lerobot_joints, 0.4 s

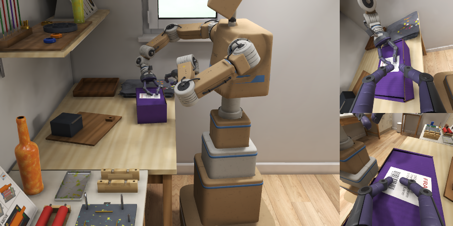R joints 85 42 -113 76 -32 54 125, 396 -169 115, -22 82 -52, 96 27 3, 14, tips 0 -16 146, 0 15 146. L joints 61 12 -71 127 -59 -51 158, 313 -93 202, 37 -75 -55, -87 -6 -49, 9, tips 0 13 146, 0 -12 147. Torso joints 478. Base. Camera 504 1762 833, -9 -91 -40, -99 10 -1
{"right_j1.pos": 84.7, "right_j2.pos": 42.4, "right_j3.pos": -113.0, "right_j4.pos": 76.4, "right_j5.pos": -31.6, "right_j6.pos": 54.0, "right_j7.pos": 124.6, "right_grip.pos": 11, "right_thumb_x.pos": 0.0, "right_thumb_y.pos": -15.6, "right_thumb_z.pos": 145.6, "right_index_x.pos": 0.0, "right_index_y.pos": 14.6, "right_index_z.pos": 145.9, "left_j1.pos": 61.0, "left_j2.pos": 12.4, "left_j3.pos": -71.5, "left_j4.pos": 127.0, "left_j5.pos": -59.3, "left_j6.pos": -50.6, "left_j7.pos": 158.0, "left_grip.pos": 7, "left_thumb_x.pos": 0.0, "left_thumb_y.pos": 13.1, "left_thumb_z.pos": 145.6, "left_index_x.pos": 0.0, "left_index_y.pos": -12.4, "left_index_z.pos": 146.7, "t1.pos": 477.8, "forward.pos": 0.0, "left.pos": 0.0, "turn_left.pos": 0.0}

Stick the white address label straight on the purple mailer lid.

{"right_j1.pos": 87.4, "right_j2.pos": 44.5, "right_j3.pos": -111.8, "right_j4.pos": 80.3, "right_j5.pos": -34.1, "right_j6.pos": 52.7, "right_j7.pos": 126.0, "right_grip.pos": 41, "right_thumb_x.pos": 0.0, "right_thumb_y.pos": -34.9, "right_thumb_z.pos": 145.7, "right_index_x.pos": 0.0, "right_index_y.pos": 35.4, "right_index_z.pos": 145.9, "left_j1.pos": 61.0, "left_j2.pos": 12.4, "left_j3.pos": -71.5, "left_j4.pos": 127.2, "left_j5.pos": -59.5, "left_j6.pos": -50.7, "left_j7.pos": 158.2, "left_grip.pos": 7, "left_thumb_x.pos": 0.0, "left_thumb_y.pos": 13.8, "left_thumb_z.pos": 145.4, "left_index_x.pos": 0.0, "left_index_y.pos": -12.3, "left_index_z.pos": 146.8, "t1.pos": 477.4, "forward.pos": -0.1, "left.pos": -0.1, "turn_left.pos": 0.0}
